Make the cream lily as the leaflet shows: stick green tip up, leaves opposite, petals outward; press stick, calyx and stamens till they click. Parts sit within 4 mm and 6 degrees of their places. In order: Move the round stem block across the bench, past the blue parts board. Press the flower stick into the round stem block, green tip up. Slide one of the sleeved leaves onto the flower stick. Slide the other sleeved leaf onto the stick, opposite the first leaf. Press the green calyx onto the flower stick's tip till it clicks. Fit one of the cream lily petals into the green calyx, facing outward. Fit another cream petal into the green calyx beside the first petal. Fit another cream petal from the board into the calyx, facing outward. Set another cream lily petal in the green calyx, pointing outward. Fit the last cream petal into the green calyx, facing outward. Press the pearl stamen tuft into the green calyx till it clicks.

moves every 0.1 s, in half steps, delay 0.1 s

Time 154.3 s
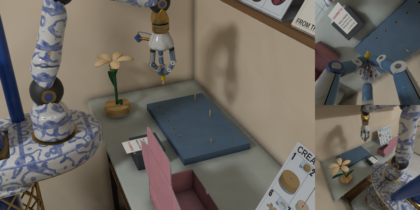C529 R500647591503600500581497559006t500490646i510506646m490506646e422567567

R423486582500478502500
R424492584500478502500
R424494584500478502500
R426494584500478502500
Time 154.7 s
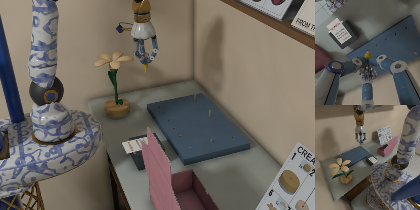C529 R482643610503600500568498573006t500490646i510506646m490506646e413565567

R428494584500478502500
R430496587502476502500
R433496591502476502500
R437496594502478500500
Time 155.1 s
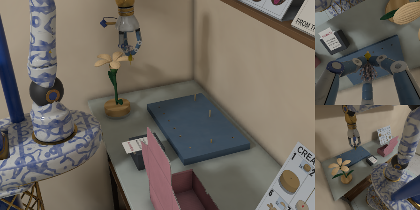C529 R467641628503600500556498583006t500490646i510506646m490506646e411565569

R444498595500478500500
R448500599500480502500
R452500598502486502500
R455502592502492500500
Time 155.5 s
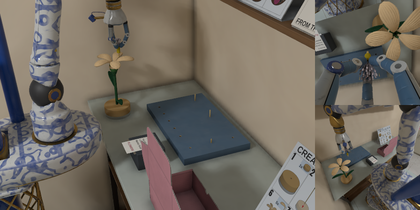C529 R454641648503600500542499591006t500490646i510506646m490506646e415567577

R464508572
R475516550
R488528526
R496538511
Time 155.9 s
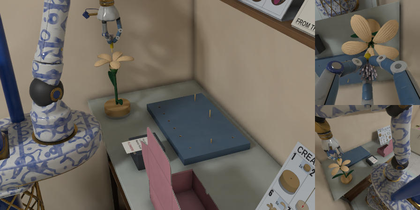C529 R446643664503600500539499592006t500490646i510506646m490506646e419571587

R500544502
R502540500
R500524498
R500508500
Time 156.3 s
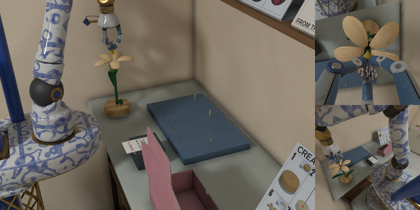C529 R446651665503600501539498592006t500490646i510506646m490506646e420572589

hold
hold
R502508500i486494492m513492492
R502514500502500500500
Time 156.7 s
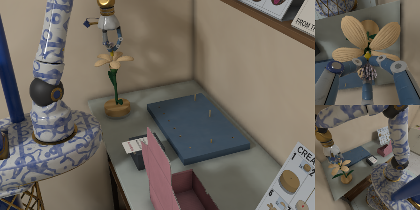C529 R446652665503600501539498592006t500490646i510506646m490506646e420572589

R504518499
R502514500
R500514500
R500512500
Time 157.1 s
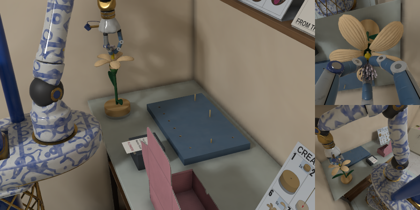C529 R446656665503600502539497592006t500490646i510506646m490506646e421572590

R500512500
R500510500
R500506500
hold
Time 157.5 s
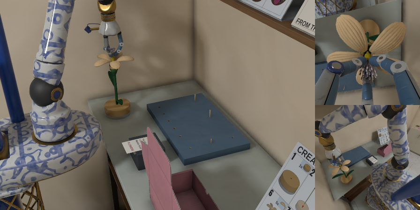C529 R446658666503600502539497592006t500490646i510506646m490506646e421573590

hold
R500504498
R500510498
R500514498
R500514500
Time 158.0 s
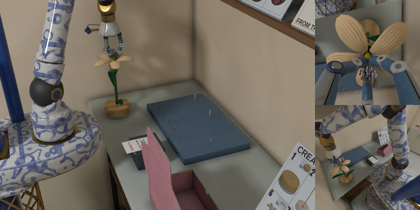C529 R446659665503600502539497592006t500490646i510506646m490506646e421573591

R498512500
R498512498
R500512498
R500518498
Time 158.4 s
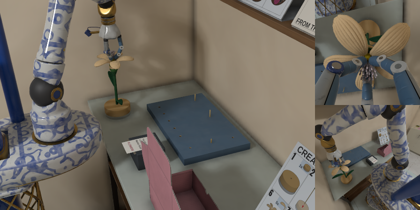C529 R446662665503600502538497592006t500490646i510506646m490506646e422573591

R500522500
R500524498i487492492
R500524498
Rt500505497i492495496m508496496
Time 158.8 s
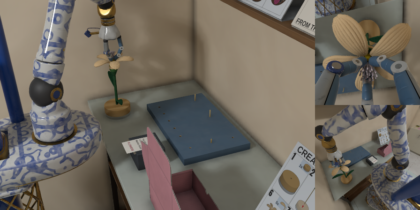C529 R446662665503600503538496592005t500491646i509506645m490506646e422573591

Rt500504498i494496497m507497497
hold
R500520500
R500514500
R500506500
R500500500
R500494500
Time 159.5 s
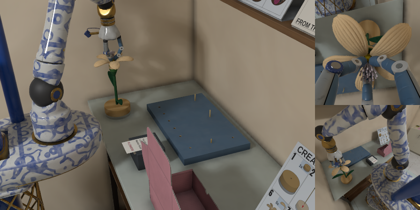C529 R446662665503600502538497592006t500490645i510506645m489506645e422573591

hold
Rt500506498i491495496m509495496
Rt500507497i490495495m510495495
Rt500508496i489494494m511494494
Rt500506497i491495495m509495495
Rt500502499i497498499m503498499
R500500500t500499500i501500500m499500500
Rt500498500i501501500m499501500
Rt500498500i502501500m498501500
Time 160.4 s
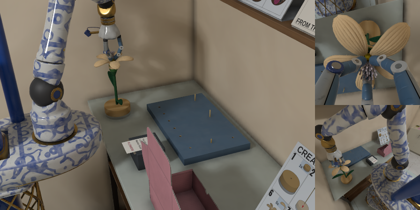C529 R446662665503600502538497592009t500489647i511506647m488506647e422573591

R502496498t500498500i502501500m498501500
R502492498t500494500i505503500m495503500
R500488500t500489500i509506500m491506500
R500486502t500487500i511506500m490506500
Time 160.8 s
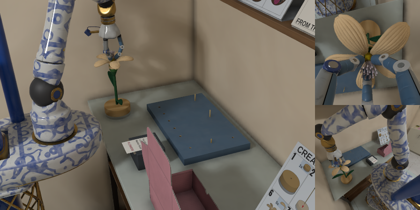C529 R446661665503600502539497592017t500484646i515508647m485508647e421573591

R500484500i508505500
R500480500t500495500
R500476500
R500468500
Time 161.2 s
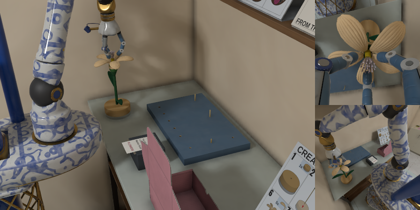C529 R446658665503600502539497592038t500473647i524514647m476513647e421572590

R500452502
R502438502
R502434502
R502440500
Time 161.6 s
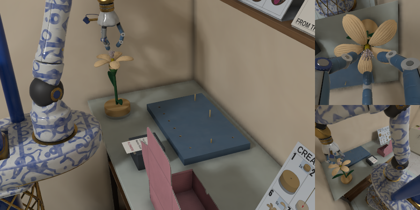C529 R446646665503600502539497592039t500472647i524514647m476514647e420571588

R500464500
hold
R500500502
hold
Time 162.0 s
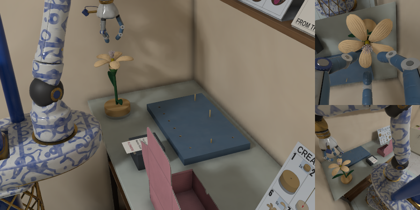C529 R446640665503600502539497592040t500472647i524514647m476514647e419571587

R501502504
R500512526
R498522553
R497532573
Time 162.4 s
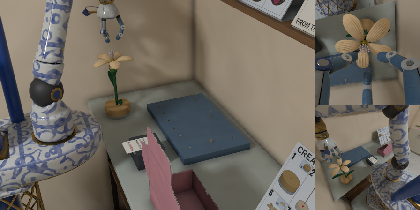C529 R446641669503600502539497592040t500472647i524514647m476514647e420572590

R498534579500500500500
R497534577
R499534571500500500500
R500534553
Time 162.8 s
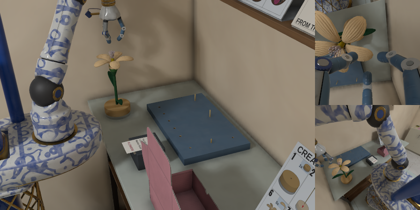C529 R445648685503600501539498592040t500472647i524514647m476514647e425581604

R499536531
R500534512
R500532502
R500530500
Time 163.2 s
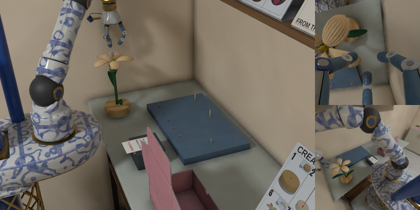C529 R445655691503600501539498592040t500472647i524514647m476514647e426587612

R500528500
R500526500
R500524500
R500516498
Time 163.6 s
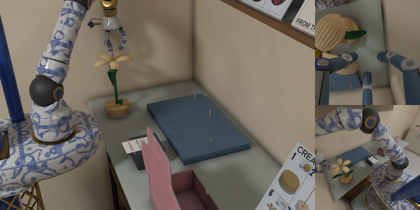C529 R445662691503600501539498592040t500472647i524514647m476514647e427588612

hold
hold
hold
R504498501
R506498501
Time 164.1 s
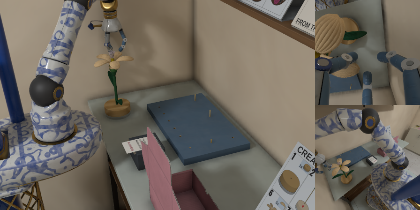C529 R445663691503600501539498592040t500472647i524514647m476514647e427588612

R508498501
R508498501
R508498501
R506498501
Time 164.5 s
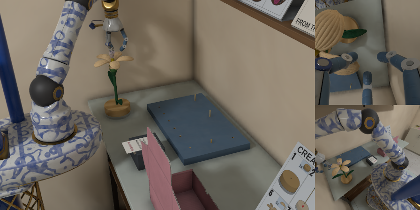C529 R447663692503600501539498592040t500472647i524514647m476514647e428588612

hold
hold
hold
R504500499
R506500499
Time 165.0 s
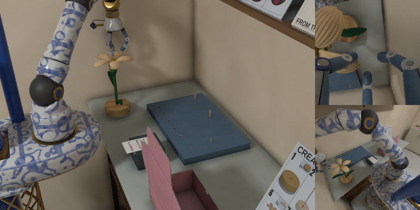C529 R447663692503600501539498592040t500472647i524514647m476514647e428589613

R506500501
R506498501
hold
hold
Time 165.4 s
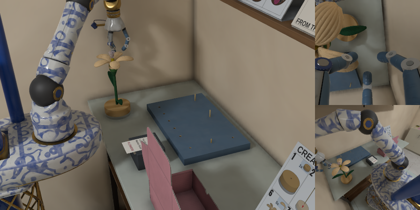C529 R449663692503600501539498592040t500472647i524514647m476514647e429589613

R498500498
R494500499
R496492499
R498482500
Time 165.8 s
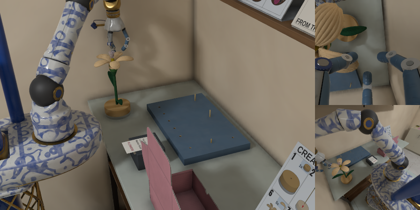C529 R448663692503600501539498592040t500472647i524514647m476514647e428589613

R500464500
R499448496
R497434480
R496428462
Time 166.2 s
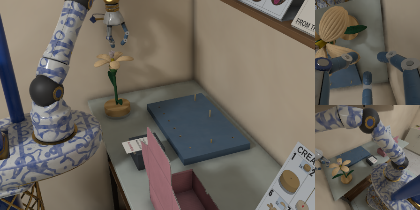C529 R448656691503600501539498592040t500472647i524514647m476514647e428588612

R495436440
R493452426
R492468430
R494478448
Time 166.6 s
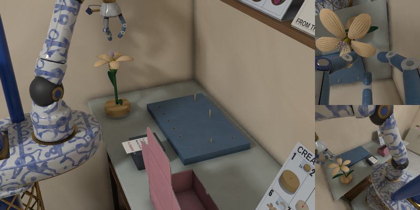C529 R447642678503600502539497592040t500472647i524514647m476514647e424579601

R496488472
hold
hold
hold
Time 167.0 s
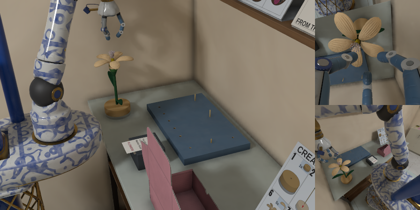C529 R446640673503600501539498592040t500472647i524514647m476514647e422575594

R496490488508500497500t500494500i505503500m495503500
R492478475515500494500t500489500i510505500m490506500
R487472466523500492500t500485500i514508500m486508500
R485478466527500490500t500486500i513507500m487508500
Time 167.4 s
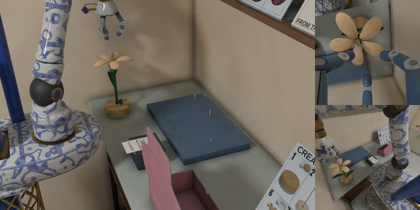C529 R445637670506599509538490592055t500464647i531518647m470517647e419572589

R487484466530500487500i509505500
R484486462530500487500
R484490460531500489500
R484494462531500489500t500499500
